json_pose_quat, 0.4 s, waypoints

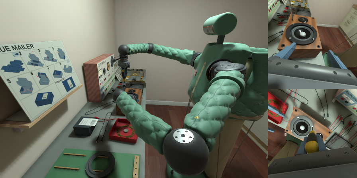R 724 -81 1118, 0 0 -100, 71 -70 0, 29. L 640 103 984, -18 -83 -53, -98 22 0, 110. Base. Camera 495 952 1443, 13 -91 -40, -99 -14 1
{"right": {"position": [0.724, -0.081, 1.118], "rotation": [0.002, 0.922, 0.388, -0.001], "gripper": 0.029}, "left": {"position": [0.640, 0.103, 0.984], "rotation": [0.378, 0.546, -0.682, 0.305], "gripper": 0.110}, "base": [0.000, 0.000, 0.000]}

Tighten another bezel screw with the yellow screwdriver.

{"right": {"position": [0.725, -0.080, 1.104], "rotation": [-0.001, 0.925, 0.380, -0.005], "gripper": 0.019}, "left": {"rotation": [0.375, 0.547, -0.685, 0.303]}, "base": [0.000, 0.000, -0.001]}
